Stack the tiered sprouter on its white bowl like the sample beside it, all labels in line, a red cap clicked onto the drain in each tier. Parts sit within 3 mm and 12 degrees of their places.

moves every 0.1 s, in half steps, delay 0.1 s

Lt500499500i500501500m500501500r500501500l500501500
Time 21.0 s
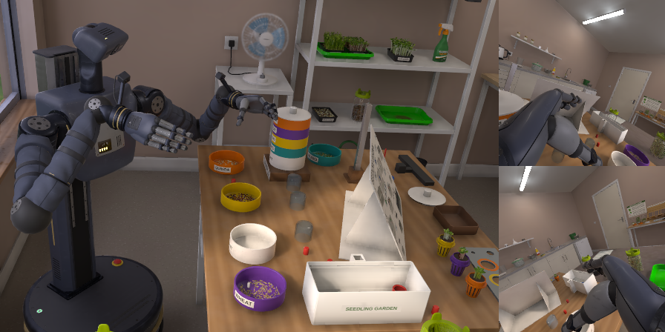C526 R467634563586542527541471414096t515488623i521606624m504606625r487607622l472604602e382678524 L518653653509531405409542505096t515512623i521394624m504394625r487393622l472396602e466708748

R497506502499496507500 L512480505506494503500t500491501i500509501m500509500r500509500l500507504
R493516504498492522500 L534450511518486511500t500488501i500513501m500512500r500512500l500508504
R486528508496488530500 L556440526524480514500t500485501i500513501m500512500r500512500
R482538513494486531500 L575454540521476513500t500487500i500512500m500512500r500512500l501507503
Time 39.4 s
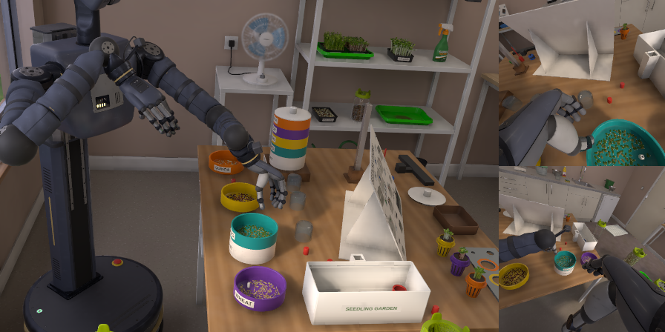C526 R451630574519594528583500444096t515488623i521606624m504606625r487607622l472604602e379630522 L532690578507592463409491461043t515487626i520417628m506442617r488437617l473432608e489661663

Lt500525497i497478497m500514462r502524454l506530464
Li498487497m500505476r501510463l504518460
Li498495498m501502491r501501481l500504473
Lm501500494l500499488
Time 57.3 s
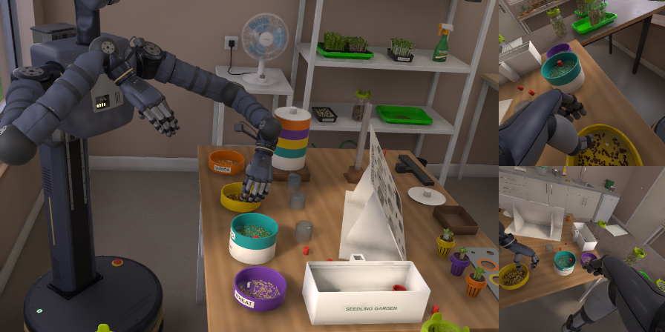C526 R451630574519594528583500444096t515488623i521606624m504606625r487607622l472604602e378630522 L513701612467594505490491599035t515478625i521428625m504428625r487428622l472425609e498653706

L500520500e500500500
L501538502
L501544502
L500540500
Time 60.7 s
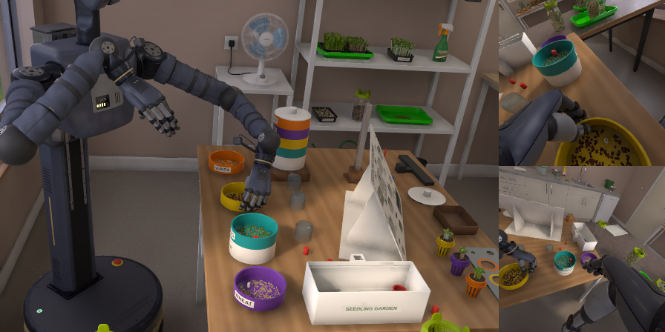C526 R451630574519594528583500444096t515488623i521606624m504606625r487607622l472604602e378630522 L513712612467594505490491599000t515460625i521445626m504446626r487449622l472447609e497657705

L500496500t504468484i499517493m500507496
L500486500t505466482i499519492m501509496r501506497
L500472500i497519491
L500458500
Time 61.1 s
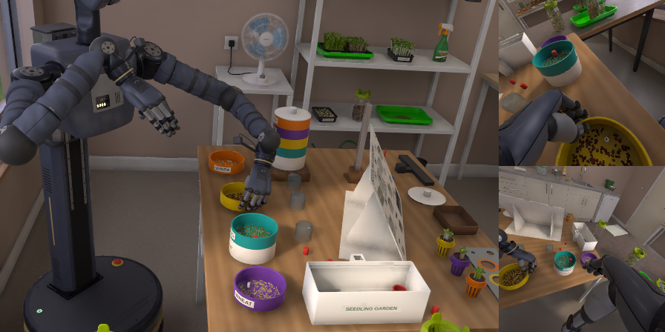C526 R451630574519594528583500444096t515488623i521606624m504606625r487607622l472604602e379630522 L513711612467594505490491599000t515457624i519446626m504446625r487451621l472449609e497656706

L500452500500492500500i502521490m500508496r501502499
L501460497500476500500r500501500
L501474497500474500500
L499488498
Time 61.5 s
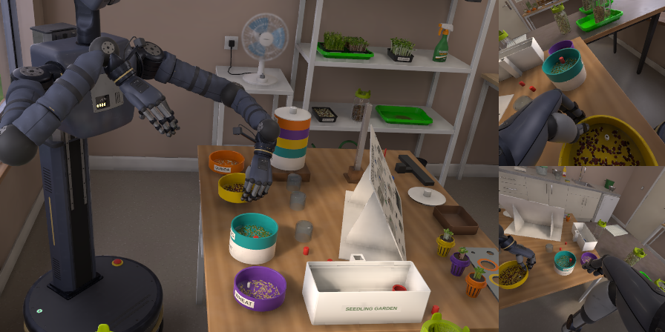C526 R451630574519594528583500444096t515488623i521606624m504606625r487607622l472604602e379630522 L514702611467594501479491597000t514457624i519446626m504447625r488453621l472449609e498653709

hold
L500500500501500502500t505467482r501500500
hold
hold
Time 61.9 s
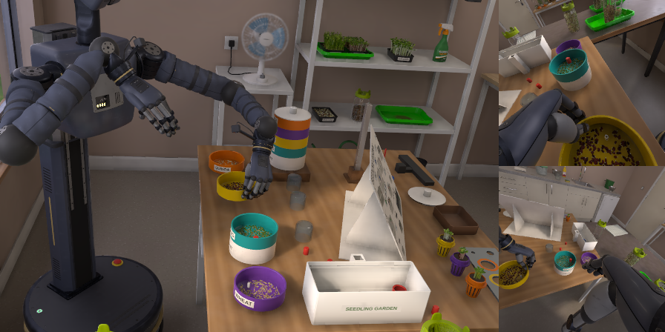C526 R451630574519594528583500444096t515488623i521606624m504606625r487607622l472604602e379630522 L513701611467594501476491597000t514457624i519446626m504447625r488452621l472449609e498653709

L501494497500484500500m501507496r500503499
L502488495500470500500
L500486491500464500500e503484514
L499484487500462500500r500500499
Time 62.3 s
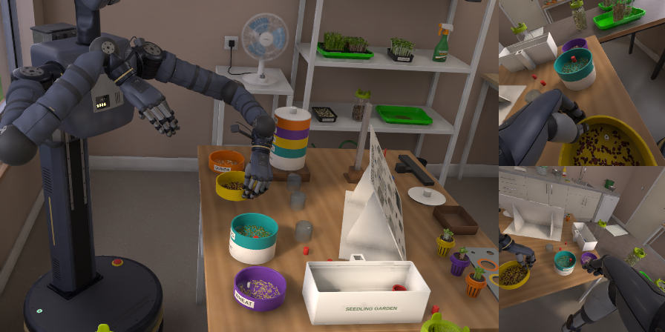C526 R451630574519594528583500444096t515488623i521606624m504606625r487607622l472604602e379630522 L514700610467594496463491592000t514457624i519446626m504447625r487452621l472449609e498651712

L502484483500462500500
L502482478500464500500
L501482477501464502500r501502499
L501484477501464502500
